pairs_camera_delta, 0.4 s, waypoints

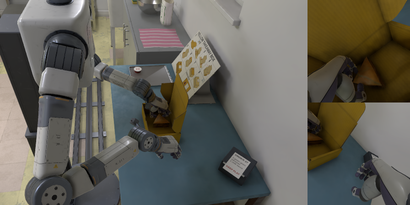R 51 210 1014, 4 70 72, 88 -37 30, 28, tips 15 25 124, 21 68 125, 4 69 125, -13 69 121, -27 71 109. L 30 80 1318, -8 74 67, -98 6 -18, 17, tips 17 -24 107, 17 -68 108, 6 -45 63, -10 -43 56, -22 -42 51. Base. Camera 1761, 8 -74 -67

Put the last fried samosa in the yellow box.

R: position x=+0 y=+0 z=+0 grip=-1 thumb thumb_x=+0 thumb_y=+0 thumb_z=+0 middle middle_x=+0 middle_y=+0 middle_z=+0 little little_x=+0 little_y=+0 little_z=+0 | L: position x=+0 y=+0 z=+0 grip=-2 thumb thumb_x=+0 thumb_y=-1 thumb_z=+0 index index_x=+0 index_y=+1 index_z=+0 middle middle_x=+0 middle_y=+0 middle_z=+0 ring ring_x=+0 ring_y=+0 ring_z=+1 little little_x=-1 little_y=+0 little_z=+0 | base forward=+0 left=+0 turn_left=+0.0
